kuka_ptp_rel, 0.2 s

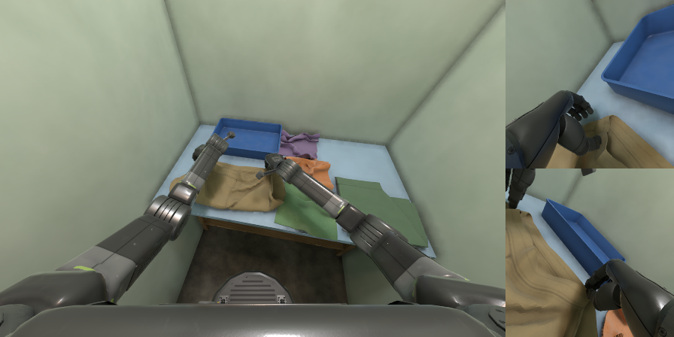R joints 37 20 -52 79 10 -45 40, 588 -77 39, 25 7 -97, 94 24 26, 0, tips 11 51 120, 21 52 124, 4 58 127, -12 50 122, -28 51 109. L joints 45 2 -25 50 -21 -78 74, 634 221 46, 6 7 -100, -62 -78 -9, 43, tips 15 -18 124, 21 -76 125, 4 -76 125, -13 -77 122, -28 -78 110. Torso joints 379. Base. Head 0 50. Camera 71 0 666, 64 0 -77, 0 -100 0

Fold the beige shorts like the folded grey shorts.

L: PTP_REL {A1 -0.02, A2 -0.15, A3 -0.06, A4 -0.98, A5 -0.17, A6 0.82, A7 0.48}
L: GRIP(43.7)
